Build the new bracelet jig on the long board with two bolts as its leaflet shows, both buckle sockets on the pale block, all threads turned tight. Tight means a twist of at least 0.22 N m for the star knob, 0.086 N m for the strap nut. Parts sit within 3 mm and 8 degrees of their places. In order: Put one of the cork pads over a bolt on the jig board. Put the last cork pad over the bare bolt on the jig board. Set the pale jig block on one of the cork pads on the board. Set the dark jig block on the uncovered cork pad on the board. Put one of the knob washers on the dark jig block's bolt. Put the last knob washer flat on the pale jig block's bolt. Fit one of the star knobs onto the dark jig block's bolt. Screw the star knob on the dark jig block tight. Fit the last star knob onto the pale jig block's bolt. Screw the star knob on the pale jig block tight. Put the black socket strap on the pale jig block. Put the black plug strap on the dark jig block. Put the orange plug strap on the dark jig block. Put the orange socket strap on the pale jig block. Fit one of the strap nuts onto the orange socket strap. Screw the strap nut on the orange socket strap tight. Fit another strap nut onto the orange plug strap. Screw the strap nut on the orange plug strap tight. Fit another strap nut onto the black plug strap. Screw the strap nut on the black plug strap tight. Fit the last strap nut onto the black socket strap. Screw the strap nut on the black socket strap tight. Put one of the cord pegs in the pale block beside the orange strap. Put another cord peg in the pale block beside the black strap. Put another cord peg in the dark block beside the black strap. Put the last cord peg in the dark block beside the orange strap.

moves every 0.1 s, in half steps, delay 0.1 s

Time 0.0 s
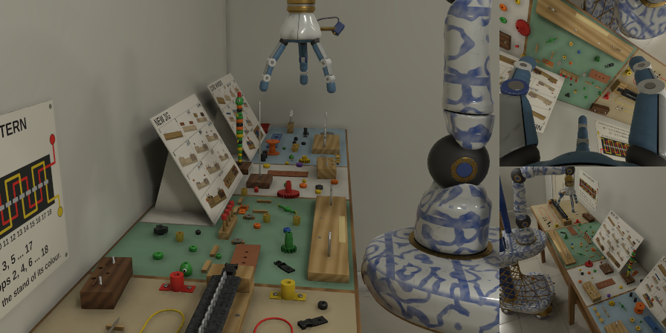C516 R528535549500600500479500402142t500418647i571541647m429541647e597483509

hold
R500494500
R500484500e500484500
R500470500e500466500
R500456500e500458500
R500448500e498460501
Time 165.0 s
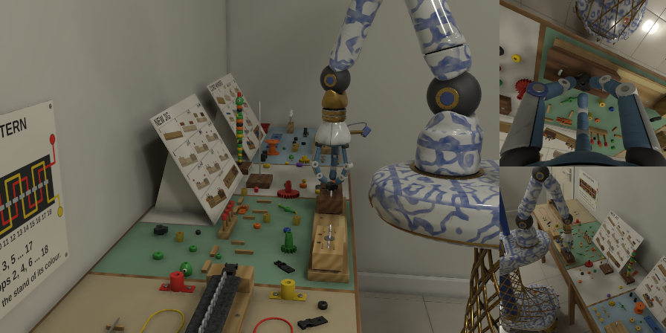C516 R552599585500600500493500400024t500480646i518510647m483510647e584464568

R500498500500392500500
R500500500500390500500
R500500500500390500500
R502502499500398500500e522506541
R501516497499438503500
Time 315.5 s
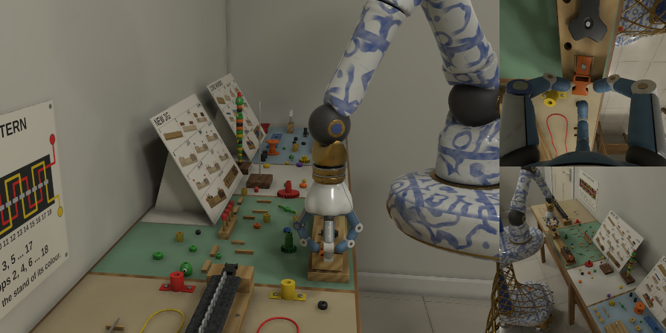C516 R536608488503600501580499440036t500473633i522513633m478513632e576476499

hold
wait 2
R500488500
R500474500i501500500
R500466500
R501466502
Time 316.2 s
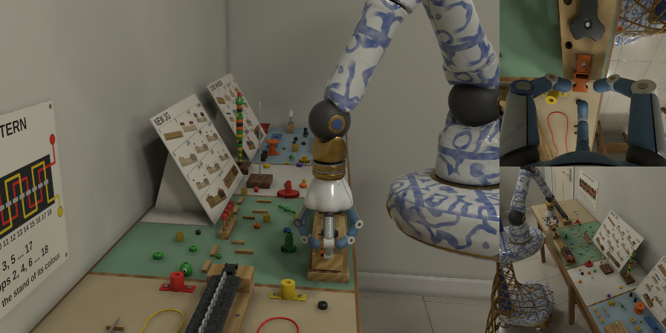C516 R536604488502600501580499439036t500474633i522513633m478513632e579473500

R500470500e521486503
R500480500
R499490498
R500496500
hold
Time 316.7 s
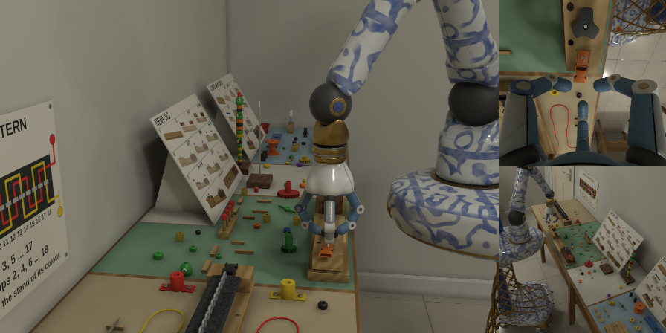C516 R536598488502600501580499439036t500474633i523513633m478513632e583471501

hold
Rm499500500
Rt500494506i506504506m494503506
Rt500481512i520512514m479512514
Rt500460515i533519515m467519515
Rt500454508i538522508m462522508
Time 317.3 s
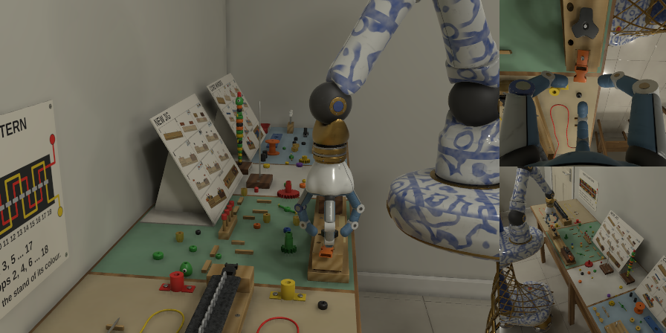C516 R536598488503600501580499439076t500455645i540523646m460523646e583471501

Rt500465502m473516502
Rt500481498i518511498m482511498
hold
hold
R493498508500498500500t500505500i498498500m502499500
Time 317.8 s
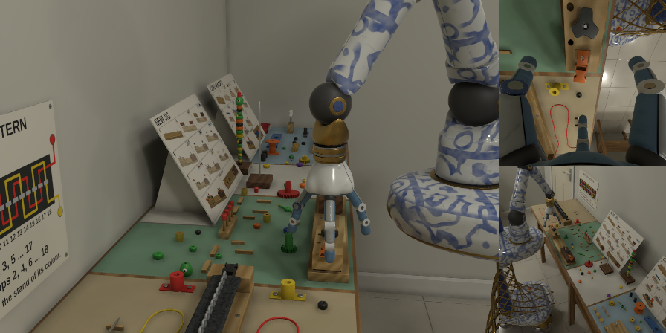C516 R536598488503600501580499439142t500418647i571541647m430541647e583471501

R483496515500496500500t500511500i492495500m508495500
R475494521500496500500t500512500i490494500m510494500
R470492525500494500500t500510499i491495499m509495499
R465492530500494500500t500506499i491495499m509495499
R458492533501496502500t500505500i491495500m510494500
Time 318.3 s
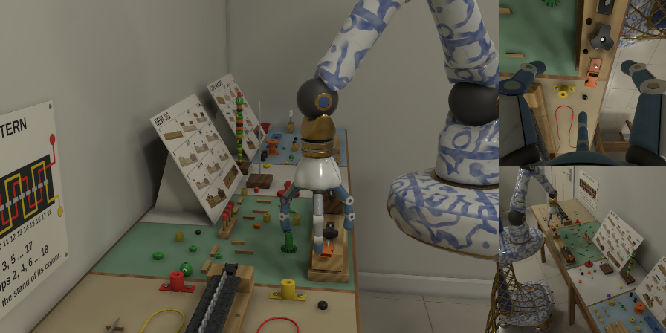C516 R529597494503600501582498443118t500433647i558534647m442533647e579472504

R456494534t500505500i490494500m510494500
R456496532498498501500t500506500i489494500m511494500
R454500533498502501500t500507500i490494500m510494500
R454502533500506500500t500508500i490494500m510494500
R453504531501506502500t500508500i490494500m510494500e474518501
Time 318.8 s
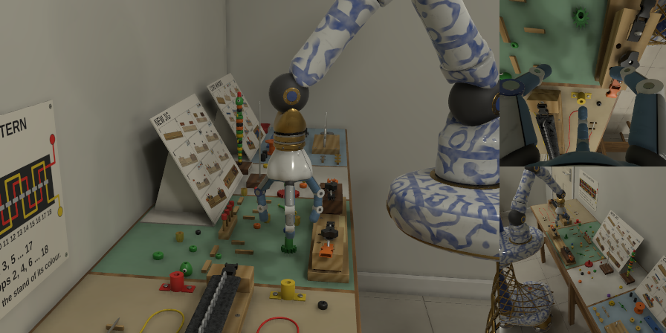C516 R517596504502600500582498443089t500443647i543525647m457525647e572475508

R453506531501508502500t500508500i490494500m510494500
R453506531501510502500t500508500i490494500m510494500
R453506531501508502500t500509500i490494500m510494500
R454506533501508502500t500512500i489494500m510494500
R453506531499508503500t500512500i489494500m510494500
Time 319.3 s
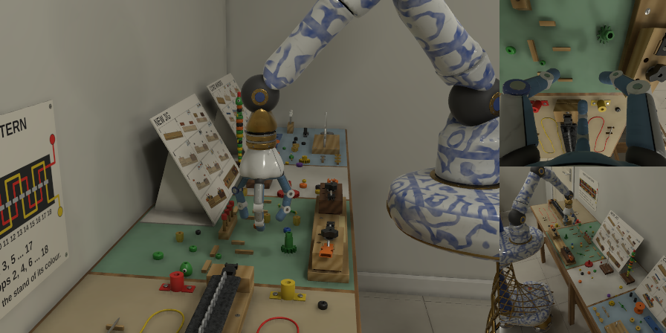C516 R504598513502600501577499436057t500456647i529516647m472516647e563481510

R453506531498510501500t500512500i494497500m504497500
R456506532500510500500t500513500i495497500m505497500
R454508533501508502500t500513500i497498500e472528507
R453506531501508502500t500503499i493496498m507496498e472528507
R454506529499508503500t500502500i498499500m502499500e472528511
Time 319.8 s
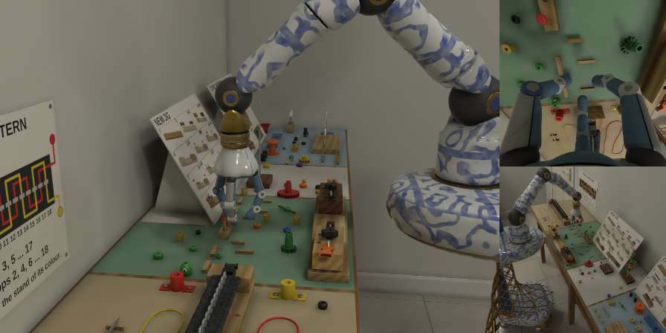C516 R490600521502600501571499430032t500474647i520512647m480511646e554489513

R453506531499510503500t500503499i497498499m503499499
R454506533501510502500t500510497i492496496m508496496
R456506532501508502500t500503500i502501500m499501500
R455508531499508503500i503502501
R453508531499510503500m495503503
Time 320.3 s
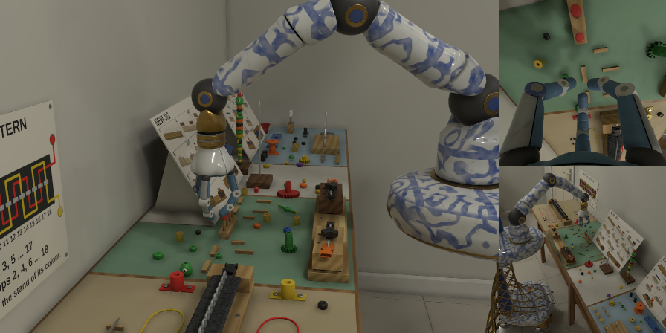C516 R478601530501600500565500424025t500478646i517510645m483510645e546498518

R453506531500510500500
R455506531500508500500
R458506529499508503500
R462506527499506503500
R468506522501506502500
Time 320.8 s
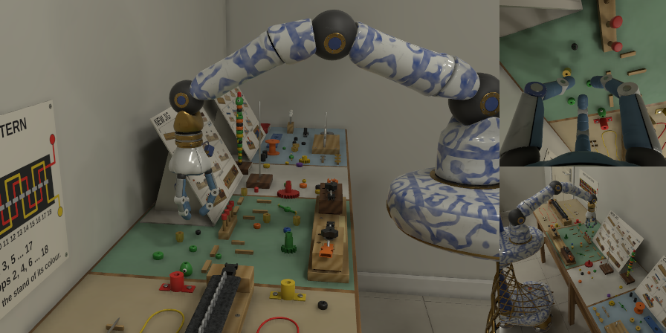C516 R465603538501600500559499419029t500477646i519511646m480512647e539511525

R474508519501506502500
R484514512
R494516505
R497512499
R500508500
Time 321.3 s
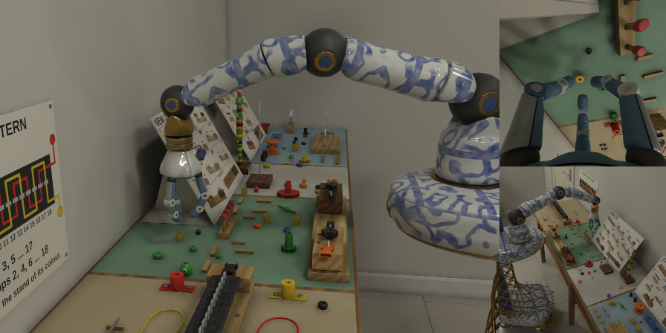C516 R461607541500600500557500418029t500477646i519511646m480512647e537517528

R500504500
hold
R502500499
hold
R500500500
hold
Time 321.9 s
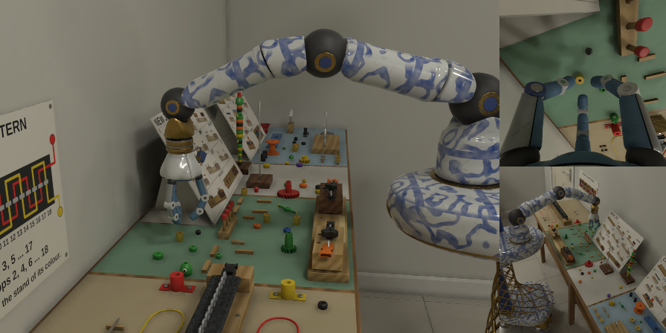C516 R461607541500600500557500418029t500477646i519511646m480512647e537517528

hold
R494516496
R488532494
R489532496
R495526498
R497522499
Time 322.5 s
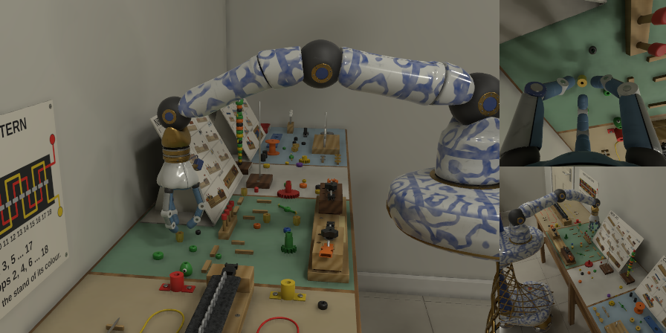C516 R460613540501600500557500418029t500477646i519511646m480512647e535524528

R497520499
R500518500
R500514500
R500508500
hold
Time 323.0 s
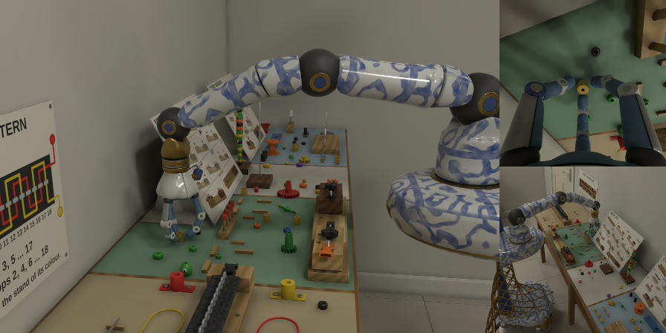C516 R459618540500600500557500418029t500477646i519511646m480512647e534527529

hold
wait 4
Rt500505500i496498500m505497499
Rt500511500i491495500m510494499
Rt500507500i495497500m506497500
Rt500504498i494496497m507496497
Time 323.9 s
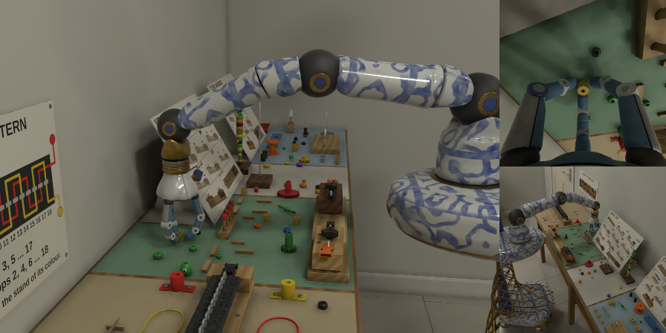C516 R459618540500600500557500418017t500484647i515509647m486508646e535527528

Rt500509495i488493493m513492493
Rt500515492i481489488m519489488
hold
hold
R500482500m517489489
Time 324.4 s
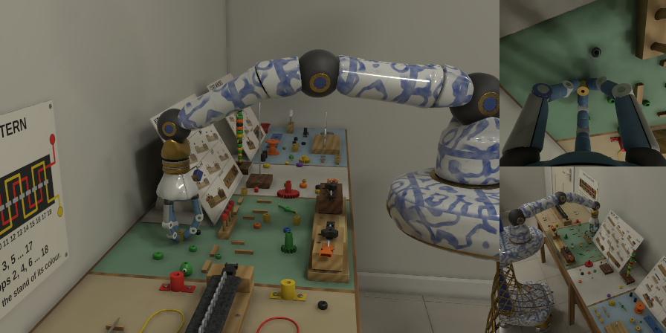C516 R459618540500600500557500418012t500486645i513507645m489507645e535527528

R500462500e505478493
R505440497e510460489
R516430492500498500500e516438483
R550442474500490500500
R585462455500484500500
